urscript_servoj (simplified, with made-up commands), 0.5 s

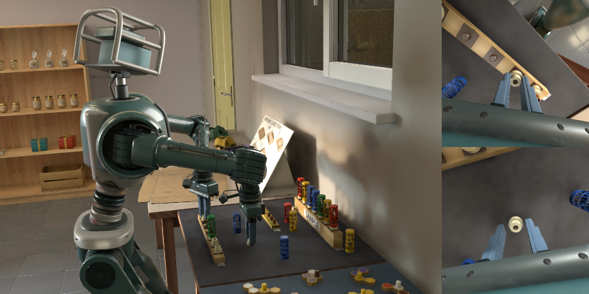R joints 81 26 -108 104 -103 70 -100, 392 -70 25, -1 1 -100, -2 100 1, 35. L joints 71 38 -101 133 64 -84 128, 268 107 51, -1 0 -100, -50 86 0, 18. Torso joints 412. Base. Camera 92 -1508 670, 15 96 -23, 99 -16 -5
right: servoj([1.4189, 0.4504, -1.8930, 1.8085, -1.7958, 1.2251, -1.7423])
right: rq_move(173)
left: servoj([1.2451, 0.6608, -1.7687, 2.3134, 1.1182, -1.4612, 2.2289])
left: rq_move(214)
set_torso([0.412])
set_base([0.000, 0.000, 0.0000])

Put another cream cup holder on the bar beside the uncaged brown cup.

right: servoj([1.4172, 0.4491, -1.8935, 1.8053, -1.7963, 1.2241, -1.7437])
left: servoj([1.2245, 0.6597, -1.7838, 2.2958, 1.0884, -1.4464, 2.2218])
left: rq_move(226)
set_base([0.000, 0.000, -0.0001])
